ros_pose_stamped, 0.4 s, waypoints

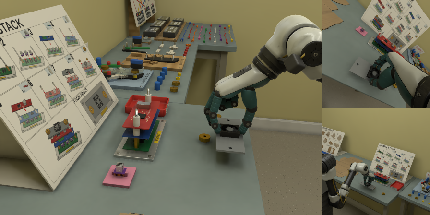R 463 -258 58, 0 0 -100, 99 -15 0, 35, tips 15 20 124, 24 70 125, 6 70 125, -11 42 56, -22 41 51. Base. Camera 613 376 372, -1 -92 -40, -100 -1 3
pose: {position: {x: 0.4627, y: -0.2575, z: 0.0579}, orientation: {x: 0.759, y: 0.651, z: 0.001, w: 0.001}}
gripper: {position: 0.0350}
thumb: {thumb_x: 0.0151, thumb_y: 0.0200, thumb_z: 0.1244}
index: {index_x: 0.0239, index_y: 0.0699, index_z: 0.1255}
middle: {middle_x: 0.0065, middle_y: 0.0701, middle_z: 0.1252}
ring: {ring_x: -0.0105, ring_y: 0.0422, ring_z: 0.0561}
little: {little_x: -0.0220, little_y: 0.0415, little_z: 0.0506}
base: {forward: 0.0000, left: 0.0000, turn_left: 0.000}

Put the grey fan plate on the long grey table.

pose: {position: {x: 0.4569, y: -0.2562, z: 0.0229}, orientation: {x: 0.759, y: 0.651, z: 0.000, w: 0.000}}
gripper: {position: 0.0203}
thumb: {thumb_x: 0.0163, thumb_y: 0.0382, thumb_z: 0.1202}
index: {index_x: 0.0229, index_y: 0.0612, index_z: 0.1235}
middle: {middle_x: 0.0055, middle_y: 0.0614, middle_z: 0.1225}
ring: {ring_x: -0.0107, ring_y: 0.0424, ring_z: 0.0559}
little: {little_x: -0.0216, little_y: 0.0415, little_z: 0.0506}
base: {forward: 0.0001, left: 0.0000, turn_left: 0.000}
